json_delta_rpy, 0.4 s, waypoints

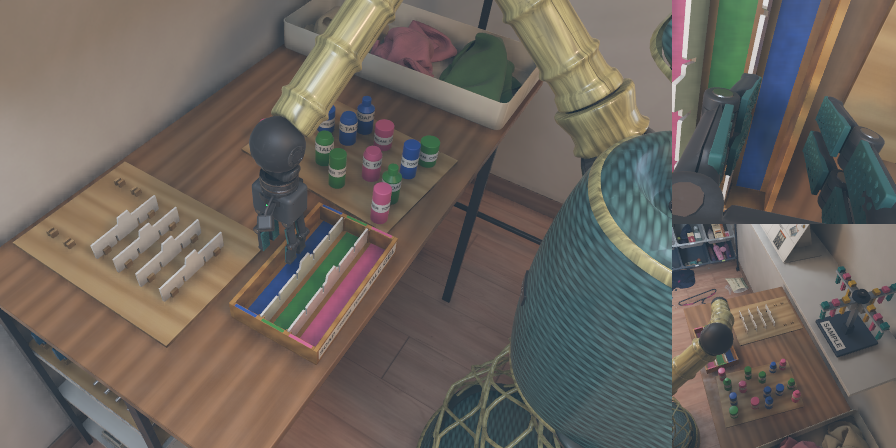R 632 12 905, 0 0 -100, 97 -26 0, 46. Camera 362 663 1726, 17 -65 -74, -96 -29 3

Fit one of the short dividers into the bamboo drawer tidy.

{"arm": {"position": {"x": 154.7, "y": 45.3, "z": -3.1}, "rotation": {"roll": -0.1, "pitch": 0.0, "yaw": -1.4}}}
